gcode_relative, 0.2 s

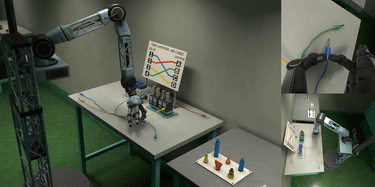R 565 -338 61, 3 -55 -83, -88 -42 24, 8, tips 0 -18 159, 30 102 174, 0 13 161, -30 95 176. Base. Camera -448 -1943 1116, 48 77 -41, 85 -53 0

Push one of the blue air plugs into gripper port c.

G91 G1 X15.1 Y10.2 Z7.2 A-1.2 B2.2 C7.6 S0.0
